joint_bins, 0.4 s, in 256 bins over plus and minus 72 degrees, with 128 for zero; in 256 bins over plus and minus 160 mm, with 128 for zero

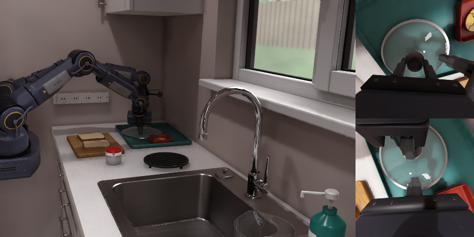R joints -24 65 -20 62 32 45 -73, 645 44 31, 19 46 -86, 92 -39 0, 0. L joints -13 71 -16 32 -5 80 160, 678 125 60, 0 0 -100, -48 -87 0, 46. Torso joints 567. Base. Camera 99 -1709 521, 38 90 -22, 92 -38 3

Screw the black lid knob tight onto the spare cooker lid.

128 128 128 128 128 128 128 0 128 128 128 128 128 128 128 14 128 128 128 128
